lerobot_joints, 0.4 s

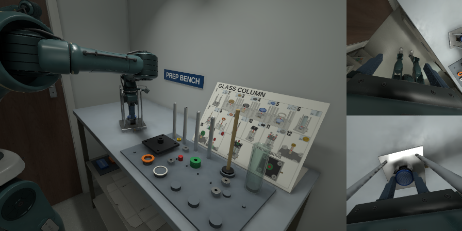R joints 81 43 -97 85 -95 76 -84, 514 -247 66, 0 0 -100, -80 -60 0, 46. L joints 109 39 -83 108 -69 103 -107, 393 137 338, 0 0 -100, 0 -100 0, 110. Torso joints 490. Base. Camera -299 -676 412, 91 22 -36, 25 -97 3
{"right_j1.pos": 81.4, "right_j2.pos": 43.4, "right_j3.pos": -97.4, "right_j4.pos": 84.9, "right_j5.pos": -95.5, "right_j6.pos": 76.3, "right_j7.pos": -84.3, "right_grip.pos": 42, "left_j1.pos": 109.1, "left_j2.pos": 39.0, "left_j3.pos": -82.5, "left_j4.pos": 108.2, "left_j5.pos": -69.3, "left_j6.pos": 103.3, "left_j7.pos": -107.3, "left_grip.pos": 100, "t1.pos": 490.0, "forward.pos": 0.0, "left.pos": 0.0, "turn_left.pos": 0.0}

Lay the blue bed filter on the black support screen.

{"right_j1.pos": 80.5, "right_j2.pos": 43.1, "right_j3.pos": -97.6, "right_j4.pos": 84.4, "right_j5.pos": -95.9, "right_j6.pos": 75.5, "right_j7.pos": -84.3, "right_grip.pos": 33, "left_j1.pos": 109.1, "left_j2.pos": 39.0, "left_j3.pos": -82.5, "left_j4.pos": 108.2, "left_j5.pos": -69.3, "left_j6.pos": 103.3, "left_j7.pos": -107.3, "left_grip.pos": 100, "t1.pos": 490.0, "forward.pos": -0.1, "left.pos": 0.0, "turn_left.pos": 0.0}
